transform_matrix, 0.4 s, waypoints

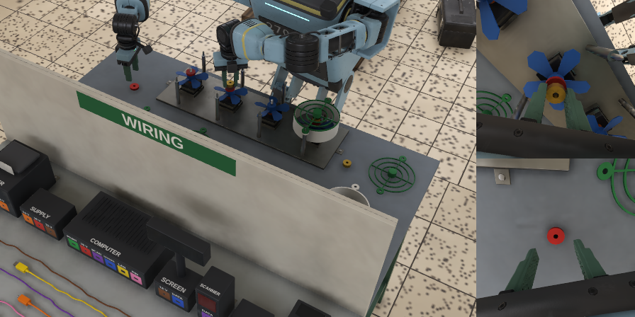R 440 -454 70, 0 0 -100, 93 36 0, 54. L 317 -103 116, 0 0 -100, -71 70 0, 27. Base. Camera 1610 856 1445, -56 -40 -73, -59 81 1
right matrix: -0.360 0.933 -0.002 0.440 0.933 0.360 0.000 -0.454 0.000 -0.002 -1.000 0.070; gripper: 0.054
left matrix: -0.702 -0.712 0.001 0.317 -0.712 0.702 -0.005 -0.103 0.003 -0.004 -1.000 0.116; gripper: 0.027
base: 0.000 0.000 0.000

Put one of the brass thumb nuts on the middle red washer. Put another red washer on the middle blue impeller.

right matrix: -0.361 0.933 -0.006 0.440 0.933 0.361 -0.002 -0.453 0.001 -0.006 -1.000 0.071
left matrix: -1.000 0.024 -0.002 0.317 0.024 1.000 -0.004 -0.103 0.002 -0.004 -1.000 0.115; gripper: 0.017
